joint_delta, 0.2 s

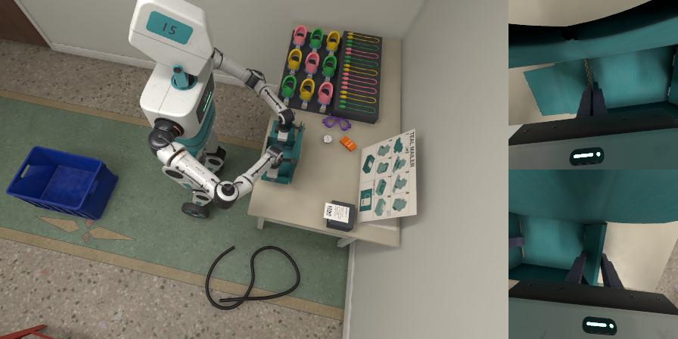R joints 82 27 -103 92 79 -69 65, 483 -98 824, 7 6 -100, 4 -100 -6, 35. L joints 45 18 -53 85 45 -101 50, 481 110 795, 1 0 -100, 4 -100 0, 3. Torso joints 387. Base. Camera 491 -687 2159, -8 41 -91, 97 24 2

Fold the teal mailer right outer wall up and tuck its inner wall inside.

R494476486481485489511490 L494500497492499510496497 T499 B500500500
